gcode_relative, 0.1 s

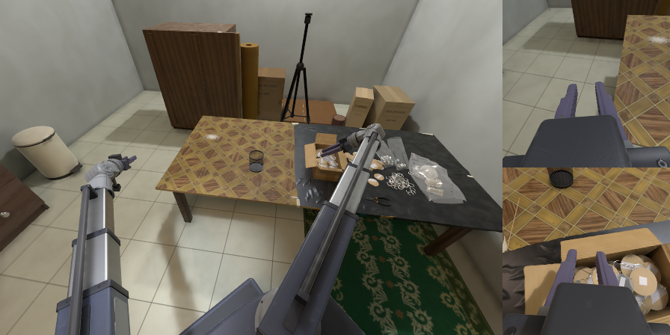R 441 -811 154, 63 33 -71, 47 -88 0, 26. L 891 -17 209, 80 -40 -45, -45 -89 0, 24. Camera 33 -45 787, 58 -44 -68, -60 -80 1

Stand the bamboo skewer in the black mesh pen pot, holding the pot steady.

T1 G91 G1 X-2.8 Y23.5 Z-0.5 A-0.1 B0.0 C0.5 S24.6
T2 G91 G1 X0.0 Y-0.3 Z0.0
